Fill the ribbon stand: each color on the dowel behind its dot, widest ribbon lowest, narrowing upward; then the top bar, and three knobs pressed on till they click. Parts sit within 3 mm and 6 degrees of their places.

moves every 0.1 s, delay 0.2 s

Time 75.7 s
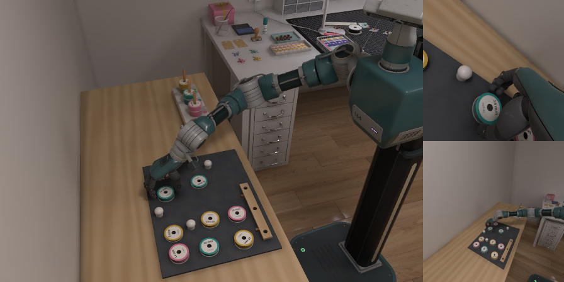C540 R453725467499600500403499475062t515508624i524585625m506586626r490540566l479539560e528680540

hold
R502499499
hold
Rt500505500i500495500m500495500
hold
Rt500505500m500495500
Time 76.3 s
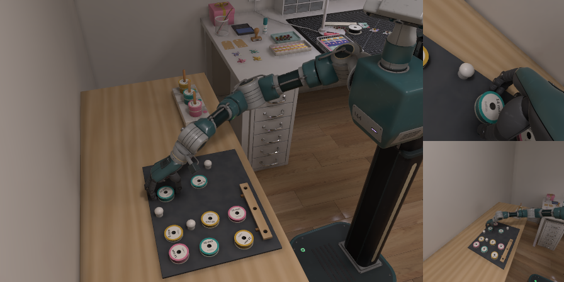C540 R454726467499600500403499475061t515509624i524584626m506585626r490540566l479539560e528681540

Rt500504500i500495500m500495500
Rt500504500i500495500m500495500
Rt500499500i500495500m500499500
Rt500502500i499499500m500498499
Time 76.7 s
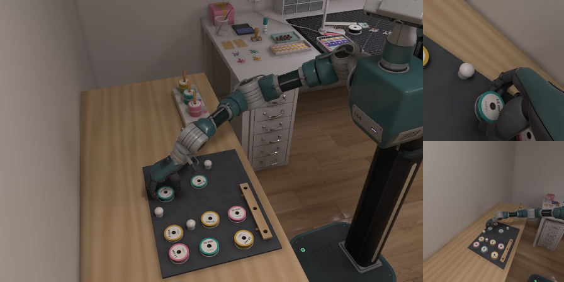C540 R454726467499600500403499475051t515513625i524578626m506579626r490540566l479539560e528681540

Rt500509499i499498499m500496498r500500499l500500498
Rt501516498i499496499m500494498r500500497l501500497
Rt501516498i499494499m500494499
R501494501t501516498i499493499m500492499r500500497l501501497
